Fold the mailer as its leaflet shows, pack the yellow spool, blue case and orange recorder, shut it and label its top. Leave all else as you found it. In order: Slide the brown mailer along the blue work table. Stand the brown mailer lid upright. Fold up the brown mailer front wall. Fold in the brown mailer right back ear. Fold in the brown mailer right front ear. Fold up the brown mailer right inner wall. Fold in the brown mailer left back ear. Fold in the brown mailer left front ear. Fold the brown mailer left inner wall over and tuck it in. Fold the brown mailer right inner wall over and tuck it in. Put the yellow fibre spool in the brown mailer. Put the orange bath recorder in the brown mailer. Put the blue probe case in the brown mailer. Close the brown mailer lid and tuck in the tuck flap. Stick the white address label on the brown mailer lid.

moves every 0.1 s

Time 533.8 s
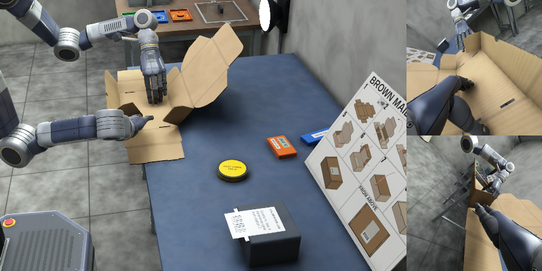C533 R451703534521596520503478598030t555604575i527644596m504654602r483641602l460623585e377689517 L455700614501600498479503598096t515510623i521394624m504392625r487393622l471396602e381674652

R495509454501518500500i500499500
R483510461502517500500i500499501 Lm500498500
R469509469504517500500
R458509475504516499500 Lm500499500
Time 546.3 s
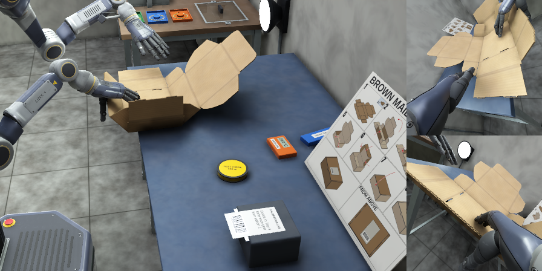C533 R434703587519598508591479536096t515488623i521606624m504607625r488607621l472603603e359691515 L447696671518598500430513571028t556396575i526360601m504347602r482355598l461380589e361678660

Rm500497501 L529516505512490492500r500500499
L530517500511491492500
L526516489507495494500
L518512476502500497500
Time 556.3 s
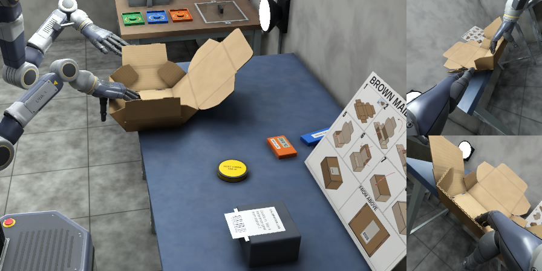C533 R434703587519598508591479537096t515488623i521606624m504608625r488607621l472603603e359691515 L414693659528594481419534548029t556396575i527359600m504346602r482355597l461379588e344691628

Rm500489502 L523495507484494507500i498499499
L523494507484494506500i500500499m500499498e505495529
L523494507484494506500
Rm500489502 L522494507484495506500i501499498m500499498
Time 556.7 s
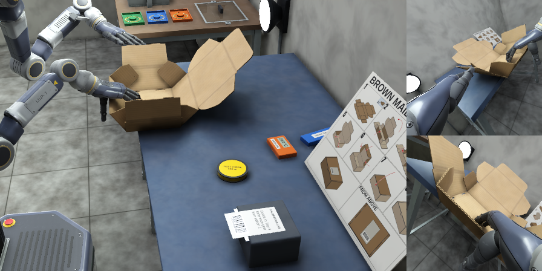C533 R434703587519598508591479537096t515488623i521606624m504608625r488607621l472603603e359691515 L424690662521589460412536532027t556396575i526361602m504348605r482355597l461379588e346689641

Rm500488502 L522495506484495506500i500499499
L522495507484494506500i500496495
L522494507484494506500
Rm500487503 L522494507484495506500
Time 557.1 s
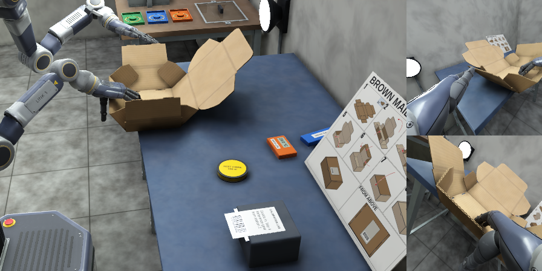C533 R434703587519598508591479537096t515488623i521606624m504608625r488607621l472603603e359691515 L434688665517578440407533516027t556396575i526360601m504349606r482355597l461379588e351685650

L522495506484495506500
L521496506484495506500
Rm500487502 L521496506484494506500
L522495506484494506500
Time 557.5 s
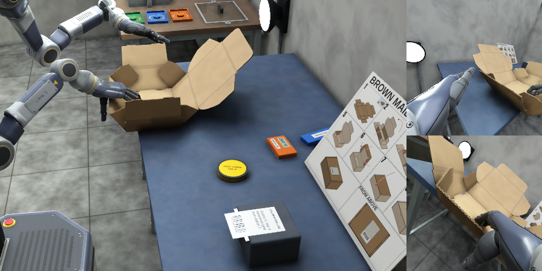C533 R434703588519598508591479537096t515488623i521606624m504607626r488607621l472603603e359691515 L443685667516563424403526501027t556396575i526360601m504349606r482355597l461379588e357682656

L522495506484495507500
Rm500486502 L521496506484495507500
L521496506484494506500
L521495506484494506500
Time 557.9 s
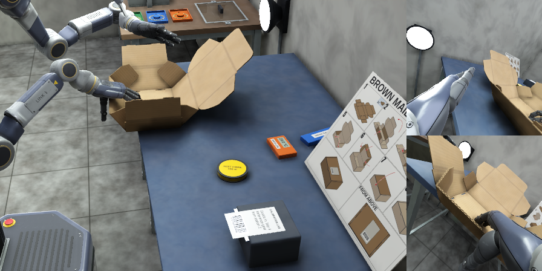C533 R434703588519598508591479537096t515488623i521606624m504607625r488607621l472603603e359691515 L452683670517546413402516490027t556396575i526360601m504349606r482355597l461379588e363678660

Rm500486501 L521495505484495506500
L522496505484495506500
L521496505484494507500
L516497504488495505500
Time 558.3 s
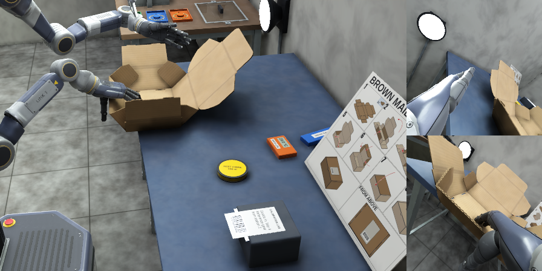C533 R434703588519598508591479537096t515488623i521606624m504607625r488607621l472603603e359691515 L463681673521523405402501479027t556396575i526360601m504349606r482355597l461379588e370674663

Rm500486502 L507498501
hold
L499499499500500500500
Rm500485502 L499499499
hold
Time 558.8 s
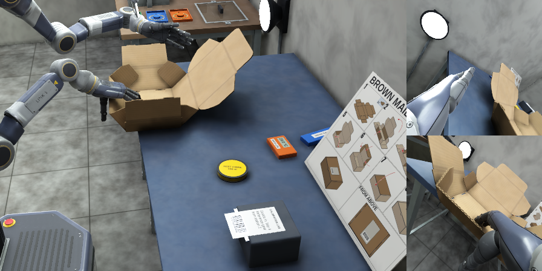C533 R434703588519598508591479537096t515488623i521606624m504606625r488607621l472603603e359691515 L464680673522520404402500478027t556396575i526360601m504349606r482355597l461379588e371673663

Lt503502501i500499498m500496496l499500500
Lt519519511i499507506m500502501r500502503l500500499
Lt521547530i497519516m500517513r502511511l501501501
Rm499489502 Lt499575543i496528518m500531519r503522517l505507507
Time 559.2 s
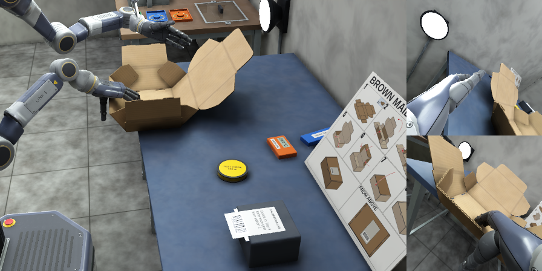C533 R434703588519598508591479537096t515488623i521606624m504603625r488607621l472603603e359691515 L464680673522520405402500478044t576426595i524375614m504359614r484362605l462382591e371673663

Rm499491502 Lt456589539i497519512m500535515r504526517l508508508
Lt446569520i498514507m500527508r503524512l508509508
Rm499492502 Lt456540504m499515503r502517507
Rm500493502 Lt479518497l503506504
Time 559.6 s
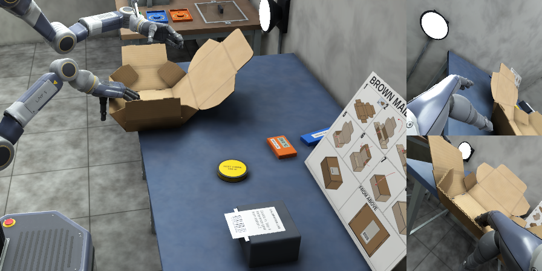C533 R434703588519598508591479537096t515488623i521606624m504603626r488607621l472603603e359691515 L464680673522520405402500478096t521507625i521395624m504392625r487391621l470394601e371673663

Rm500494502 Lm500502500l502503502
R501506497497498506500 L507504490t496503499e501500499
R506503496494493511500m500495502 L519512473500502500500e507500494
R510501495493488514500 L529518460500504500500
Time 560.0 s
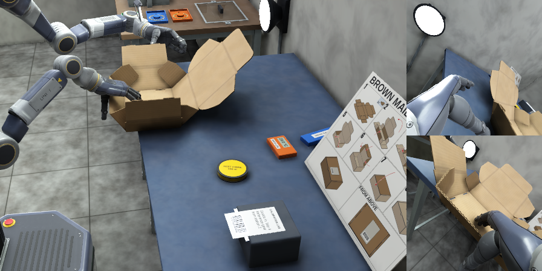C533 R435702587513599505589486544096t515488623i521606624m504599626r488607621l472603603e362691517 L469684665520520404402500480096t515512623i521396625m504394625r487393621l472397603e373673662

R511501495493487515500m499499501 L533519457501504500500
R510501495492486515500m499503501 L528514459500502501500
R508502494491485514500m499507501 L519506462500501502500
R506502493492485512500m499510501 L510498467499499506500
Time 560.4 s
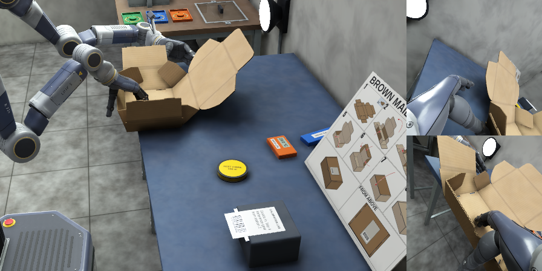C533 R439699585497600496578504562096t515487623i521606624m504596626r488607621l472603603e375689522 L479688648516521403401498484096t515512623i521396625m504394625r487393621l472397603e379673656

R504502492492485511500m499512500 L505492473498497513500
R505502492492484510500m499513500 L501488476498496516500
R506502492492483509500m498514499 L498483475498497513500t500501500
R506503493493483508500m498512499 L494478475499498508500t501501500
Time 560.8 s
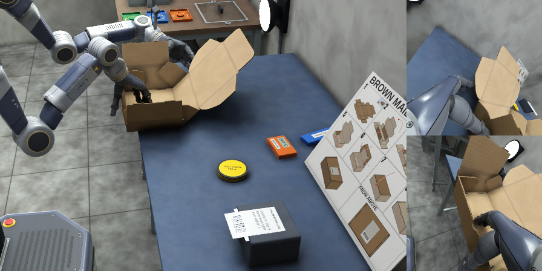C533 R441697583490599486560517578096t516487623i521606624m504602626r488607621l472603603e385686524 L480682638516521404405478479096t514512623i521396625m504394625r487393621l472397603e375677652

R506504493493483506500t499501500m498512499 L489474478e488507498
R506504493494482505500m499511499 L483476482500501497500
R505505493495481504500m500510499 L478484485500503492500
R502506494496485504500m502507500 L476491486500503489500t501501500i502498499
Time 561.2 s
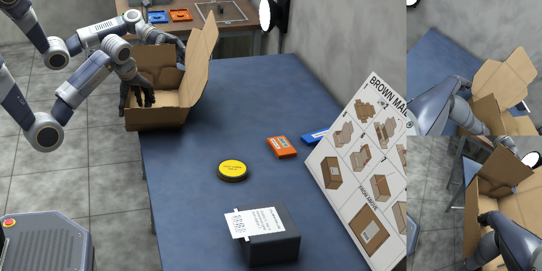C533 R445697581493597479539522589096t516488623i521606624m501611624r488607621l472603603e392683525 L472674631517520404403483480096t515512623i519395624m504394625r487393621l472397603e369681650

R499506496497492504500m502504500 L475493486500503489500t501501500
Rm503501501 L474494485500503491500
Rt497500500m504499502 L474497483t501500500i503499500
R498506497497498503500m504497502 L481502483500501500500
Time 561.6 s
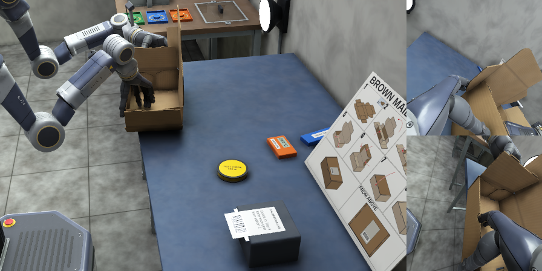C533 R445697580493597479536522591096t517487623i521606624m503612624r488607621l472603603e393682525 L462673626518519403402493481096t516512623i521391623m504391625r487393621l472397603e360687642

Rt496501500m503497502 L494507479499501504500
Rm503496502 L505512476498501506500m500504501
Rm503496501 L512516477498502507500i500506502m499507502r500501501
Rt496504500m503496501 L515518481498502507500t499498501i499507503m499509503
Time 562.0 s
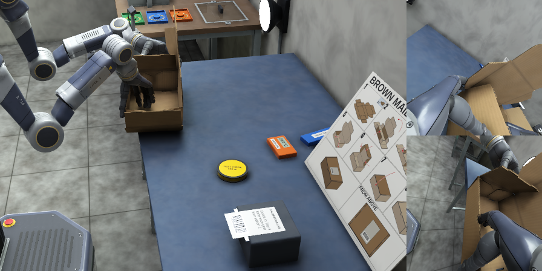C533 R445697580494598479536522591096t516485622i521606624m503610625r488607621l472603603e393682524 L464676622518518403403486479096t517516622i523391623m505389624r488393621l472397603e359687640

Rt496505501m503496501 L516519483498502506500t498495501i498506502m499509502r500501501
Rt497506501m503497501 L514522485498501504500t497493502i498504501m499507501
Rt498506502m502497502 L511524489t496491503
Rt498506502 L508519494499500501500t495490504m500499500
